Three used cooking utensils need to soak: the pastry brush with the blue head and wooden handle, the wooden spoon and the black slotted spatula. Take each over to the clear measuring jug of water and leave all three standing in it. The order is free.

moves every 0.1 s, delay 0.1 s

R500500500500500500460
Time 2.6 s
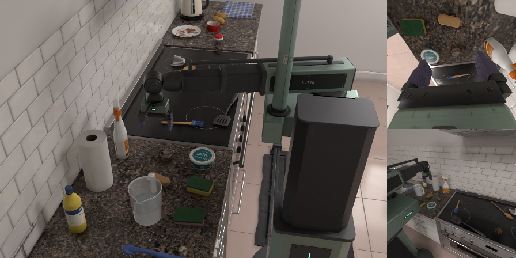C536 R463739574500600500402500517094e488690576

R504500507500496500460
R511500518500489500460
R519500533500480500462
R527500545500472500500
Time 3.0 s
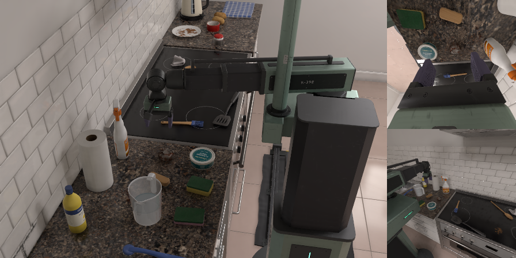C536 R467739582500600500400500500061e492690583

R531500552500469500500
R532500554500469500500
R531500553501469500500
R531500553501469500500
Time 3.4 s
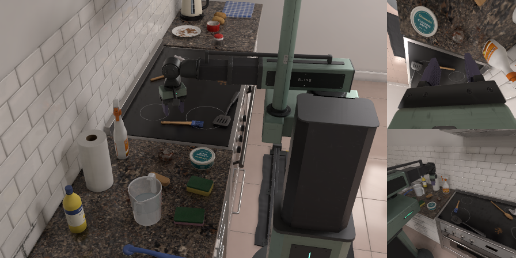C536 R481739605499600500411499454052e506690602

R532500554501469499500
R532500554501470499500
R531500554501471500500
R531500554501471500500
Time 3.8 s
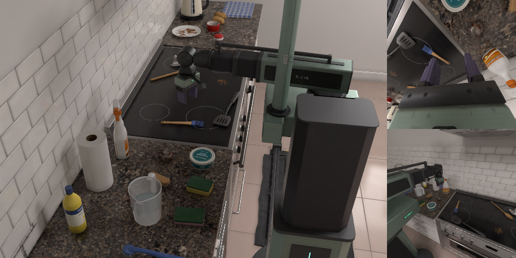C536 R495739629499600499442499419052e519690621

R531500554501471499500
R531500554501471499500
R531500554501471500500
R532500554501471500500
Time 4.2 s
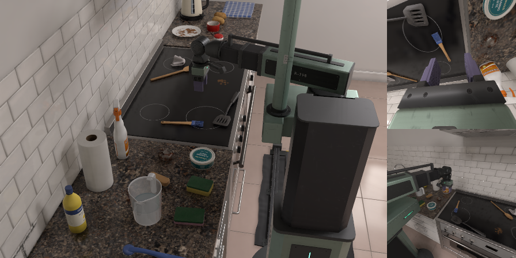C536 R509739653499600499484499401052e530690640

R532500554501471499500
R531500554501471499500
R531500554501471500500
R531500554501471500500
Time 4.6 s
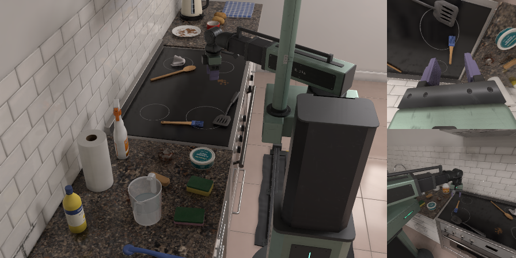C536 R523739677499600499528499404052e541690660

R531500554501470499500
R531500555501470499500
R532500555501469500500
R532500554501469500500
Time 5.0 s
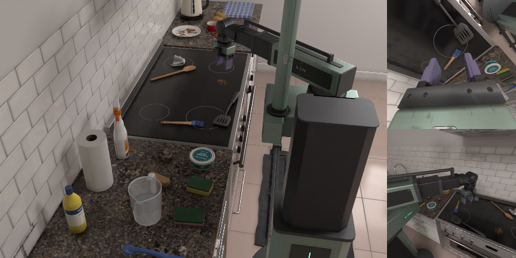C536 R537739701499600499569500428052e552690681

R528500549501472499500
R523500542501476499500
R518500532501481500500
R513500523501487500500
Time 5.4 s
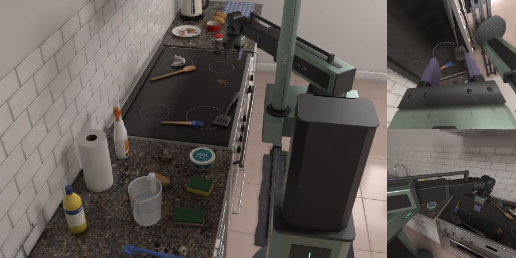C536 R547739719500600499591500458052e559690697

R508500514501492500500
R504500508501495500500
R502500504
hold
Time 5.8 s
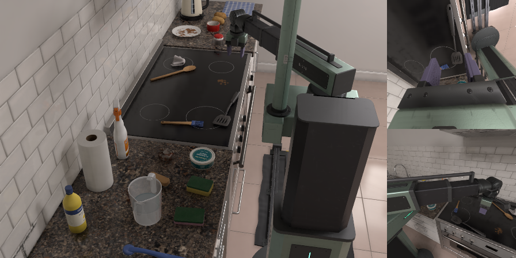C536 R550739723499600500594501466052e561690701

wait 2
R500501500
R500505500e499505501
R500510500e499510501
R500515500e499515501
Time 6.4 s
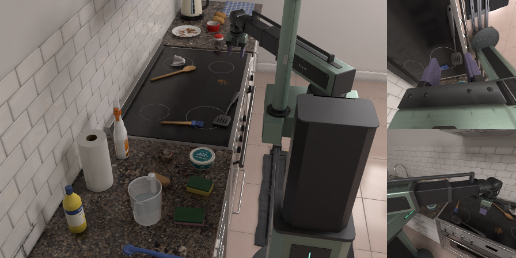C536 R550740724500600500594500466052e561692701

R500519500e499519501
R500524500e499521501
R500527500e499521501
R500529500e499522501
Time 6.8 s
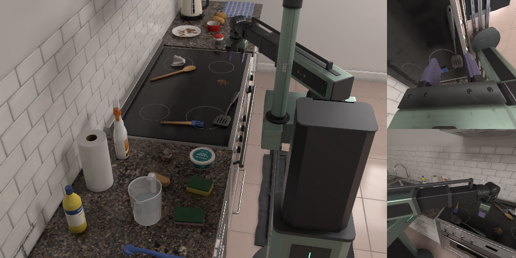C536 R550749724500600500594500466052e561702701

R500527500e499521501
R500528500e499521501
R500528500e499521501
R500529500e499521501
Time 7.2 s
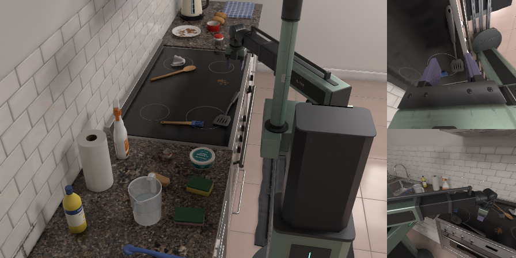C536 R550759724500600500594500466052e561712701

R500529500e499521501
R500529500e499521501
R500528500e499521501
R500528500e499521501
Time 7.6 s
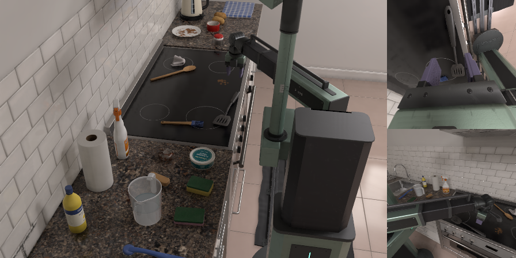C536 R550769724500600500594500466052e561722701

R500528500e499521501
R500528500e499521501
R500529500e499521501
R500528500e499521501
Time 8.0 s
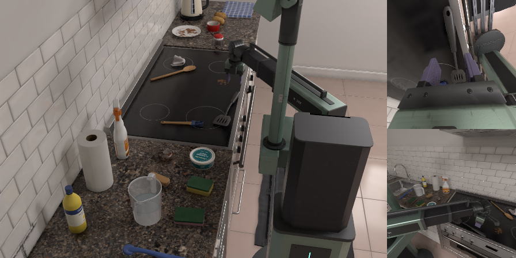C536 R550779724500600500594500466052e561732701

R500528500e499521501
R500527500e499521501
R500528500e499521501
R500527500e499521501
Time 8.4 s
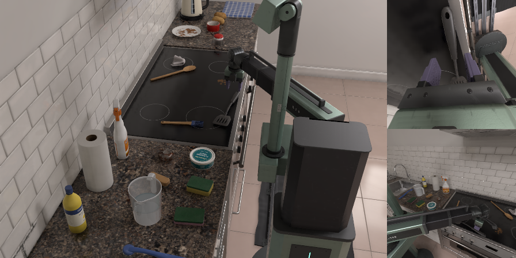C536 R550789724500600500594500466052e561742701

R500524500e499521501
R500518500e499518501
R500511500e499511501
hold
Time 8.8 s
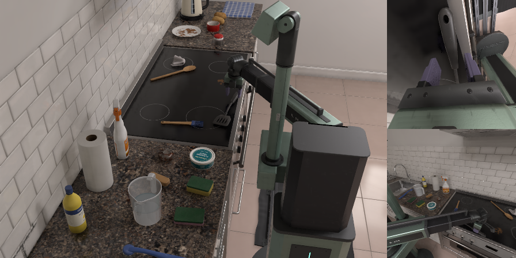C536 R550798724500600500594500466052e561749701

hold
hold
hold
hold
R500505500e499505501
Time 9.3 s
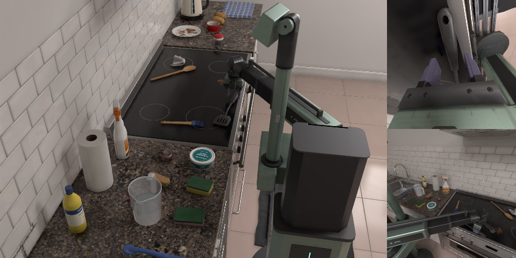C536 R550798723500600500594500466052e561749701

R500511500e499511501
R500516500e499516501
R500515500e499515501
R500508500e499508501
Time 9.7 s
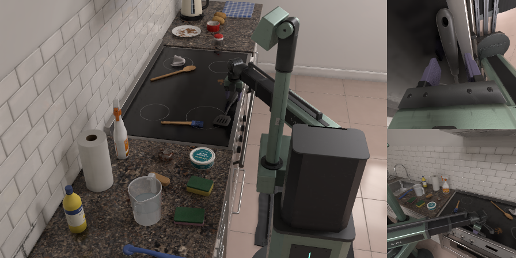C536 R550803723500600500594500466052e561755701

hold
hold
R500500500500500500460
R500500500500500500460
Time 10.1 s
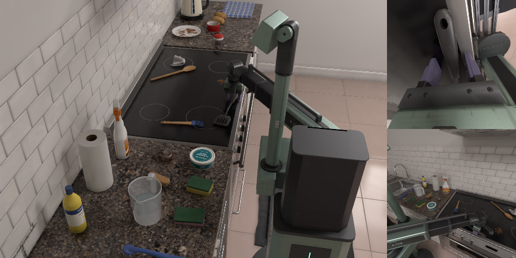C536 R550804723500600500594500466052e561756701

R500500500500500500460
R500500500500500500460
R500500500500500500466
hold
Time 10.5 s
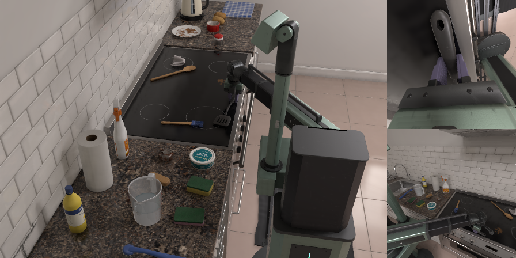C536 R550804723500600500594500466023e561756701

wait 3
R500497500
R500493500e499492501
R500488500e499488501
R500483500e499483501
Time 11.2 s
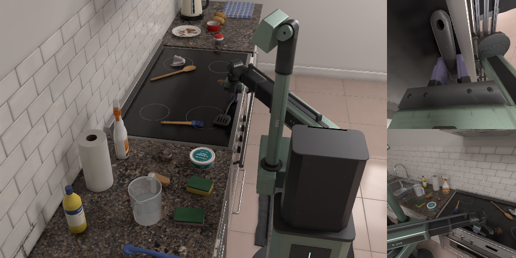C536 R550802724500600500594500466022e561753701

R500479500e499480501
R500475500e499479501
R500472500e499479501
R500471500e499479501
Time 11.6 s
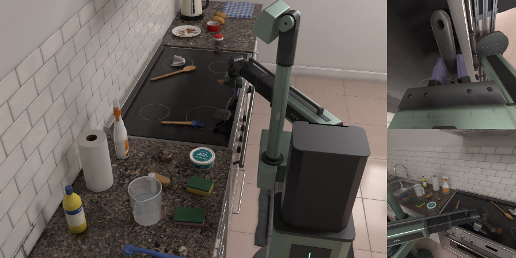C536 R550793724500600500594500466022e561743701

R500471500e499479501
R500472500e499479501
R500472500e499479501
R500471500e499479501
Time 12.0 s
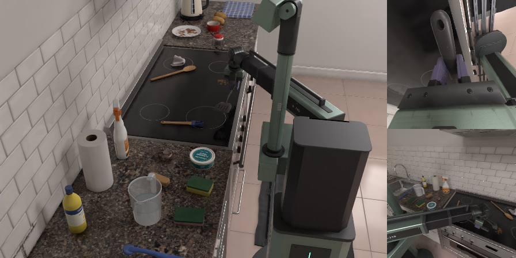C536 R550783724500600500594500466022e561733701

R500471500e499479501
R500471500e499479501
R500471500e499479501
R500471500e500479501
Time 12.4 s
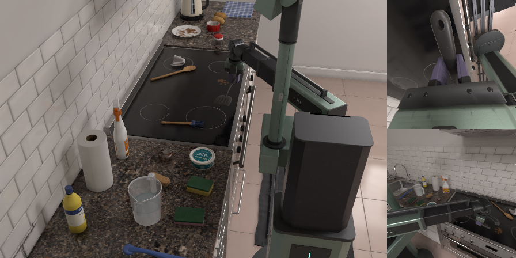C536 R550773724500600500594500466022e561723701

R500471500e500479501
R500472500e499479501
R500472500e499479501
R500471500e499479501
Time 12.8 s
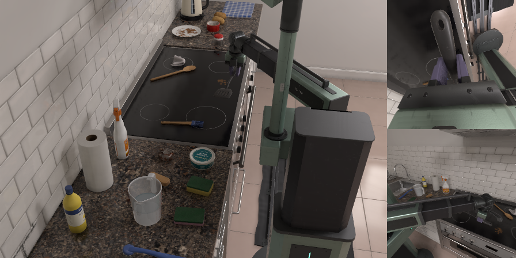C536 R550763724500600500594500466022e561713701

R500472500e500479501
R500472500e500479501
R500472500e500479501
R500472500e500479501
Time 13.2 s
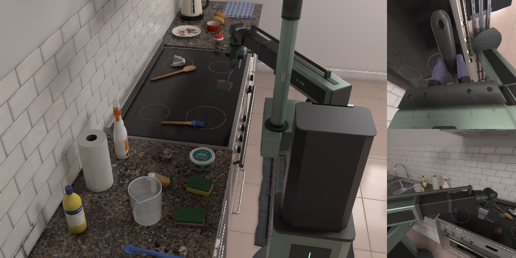C536 R550753724500600500594501466022e561703701

R500472500e500479500
R500472500e500479500
R500474500e500479500
R500478499e500479500
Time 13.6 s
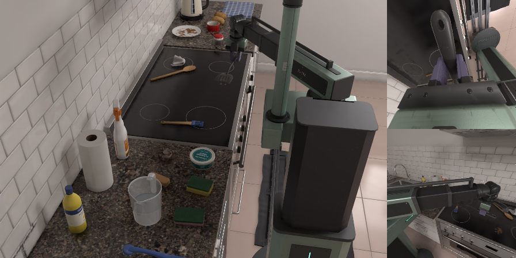C536 R550743724500600500594500466022e561693701

R500484499e500484500
R500492500e499492501
hold
R500500500
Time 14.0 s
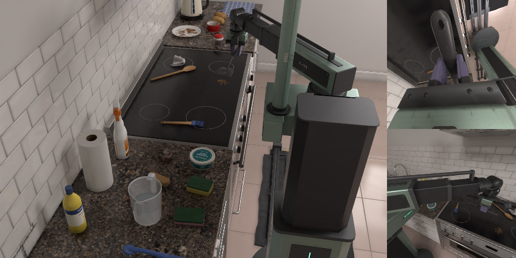C536 R550737724500600500594500466022e561688701

hold
hold
hold
B500500506
B500500516
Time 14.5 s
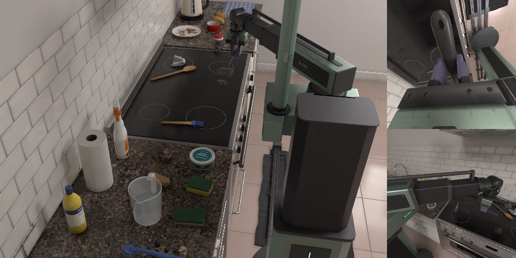C536 R549737723500600500594501467022e560689701

B500500528
B500500538
B500500548
B500500556
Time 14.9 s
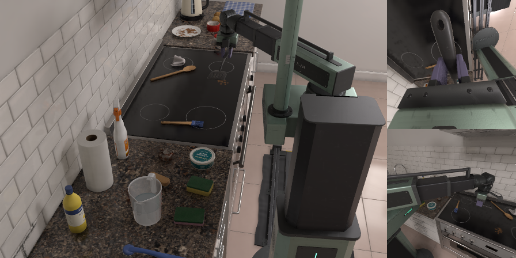C536 R532737714500600500597500478022e546689693

B500500563
B500500569
B500500573
B500500575
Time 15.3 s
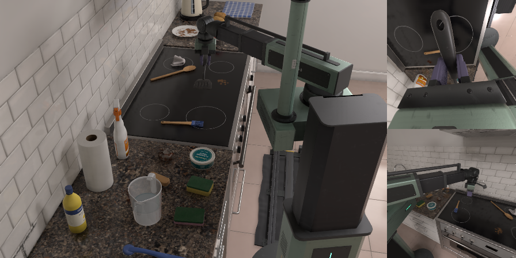C536 R504737693500600500600500499022e523689675

B500500576
B500500575
B500500573
B500500568
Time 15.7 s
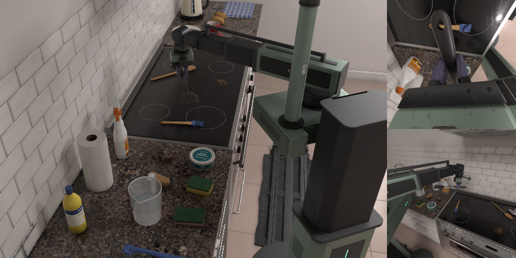C536 R480737663500600500598500522022e501689650

B500500561
B500500554
B500500545
B500500536
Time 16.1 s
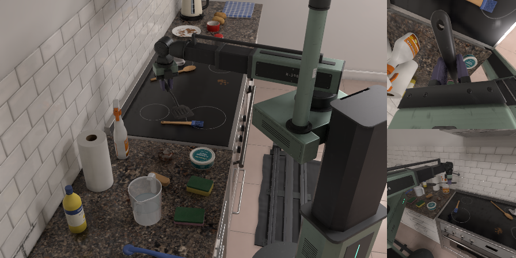C536 R466737638500600500593500538022e490689629

B500500525
B500500514
hold
hold
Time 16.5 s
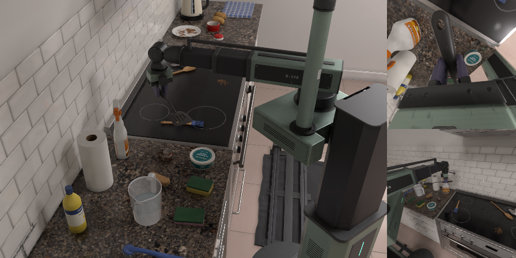C536 R463737630499600500590500543022e487689623

hold
hold
hold
R499500488501497501500
R497500475502493504500
